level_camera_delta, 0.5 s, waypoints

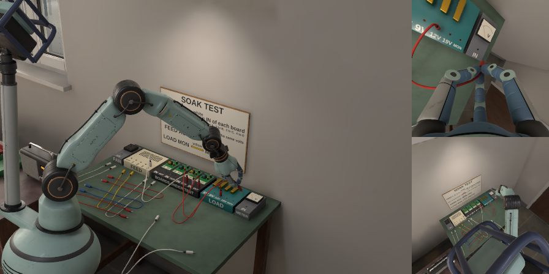R 152 954 1493, 43 88 19, 76 -24 -60, 1, tips 0 -8 147, 8 5 147, -7 3 146. Base. Camera 1131, 1 45 89, 100 -3 0

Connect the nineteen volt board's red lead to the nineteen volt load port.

R479505557485467521499t500503499i486493491m515503494 B500500500
